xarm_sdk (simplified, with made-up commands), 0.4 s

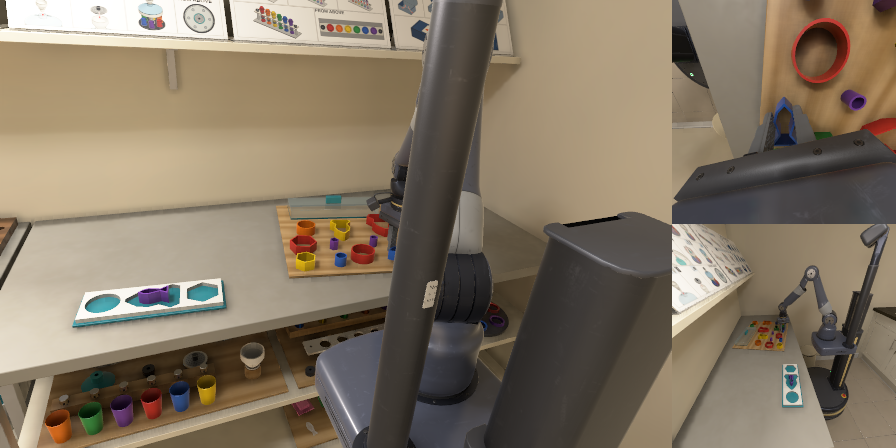R 424 -146 46, 0 0 -100, 97 25 0, 27. Base. Camera -360 388 558, 82 -37 -44, -38 -92 7
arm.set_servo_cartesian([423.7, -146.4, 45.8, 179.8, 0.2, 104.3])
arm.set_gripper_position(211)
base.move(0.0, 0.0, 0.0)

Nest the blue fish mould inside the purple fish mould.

arm.set_servo_cartesian([424.6, -47.5, 76.5, 179.8, 0.0, 103.3])
arm.set_gripper_position(145)
base.move(0.0, -0.1, 0.0)
